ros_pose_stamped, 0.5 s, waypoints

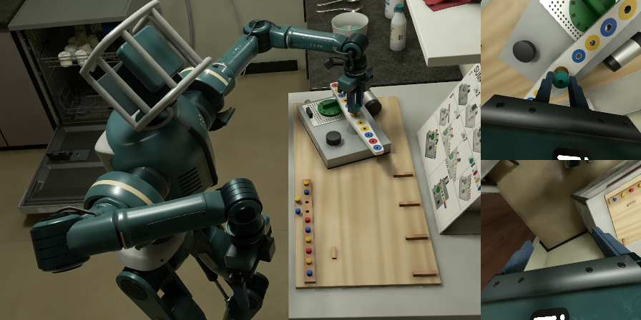R 382 -292 338, 0 0 -100, 0 100 0, 110. L 387 516 145, 0 0 -100, 41 91 0, 29. Base. Camera 709 -885 1236, -35 66 -66, 92 36 -13
right_pose: {position: {x: 0.3816, y: -0.2921, z: 0.3384}, orientation: {x: 0.000, y: 1.000, z: 0.000, w: 0.000}}
right_gripper: {position: 0.1100}
left_pose: {position: {x: 0.3870, y: 0.5160, z: 0.1451}, orientation: {x: -0.211, y: -0.977, z: 0.000, w: 0.001}}
left_gripper: {position: 0.0285}
base: {forward: 0.0000, left: 0.0000, turn_left: 0.000}

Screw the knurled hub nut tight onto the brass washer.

left_pose: {position: {x: 0.3855, y: 0.5173, z: 0.1366}, orientation: {x: -0.212, y: -0.977, z: 0.000, w: 0.001}}
left_gripper: {position: 0.0204}
base: {forward: -0.0001, left: 0.0001, turn_left: 0.000}
